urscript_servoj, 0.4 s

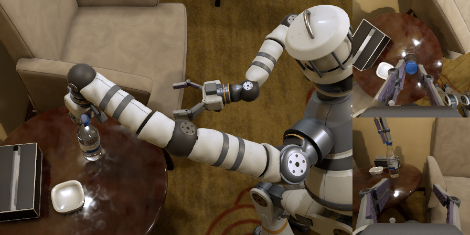R joints 122 3 76 107 0 57 -84, 475 216 711, 66 71 -22, 73 -68 0, 100. L joints 158 44 60 34 -70 -93 -13, 565 494 810, 21 1 -98, 0 -100 -1, 30. Torso joints 222. Camera -56 773 1831, 37 -39 -85, -70 -72 3
servoj([2.1358, 0.0547, 1.3299, 1.8761, -0.0030, 0.9954, -1.4629]) # right
rq_move(43) # right
servoj([2.7572, 0.7691, 1.0537, 0.5926, -1.2191, -1.6284, -0.2299]) # left
rq_move(191) # left
set_torso([0.222])

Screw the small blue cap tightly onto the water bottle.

servoj([2.7573, 0.7753, 1.0532, 0.6049, -1.2155, -1.6243, -0.2224]) # left
rq_move(212) # left
